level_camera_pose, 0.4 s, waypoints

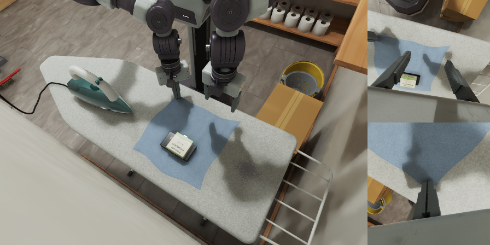R -87 679 475, 4 97 -24, -96 -3 -27, 1. L 63 583 382, 0 100 1, 83 1 -56, 82. Camera 1567, -8 88 47, 100 9 0
R478670369504597476404497473001 L516646346500600501583501444082

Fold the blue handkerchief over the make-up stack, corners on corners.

R472653359503596471421484441000
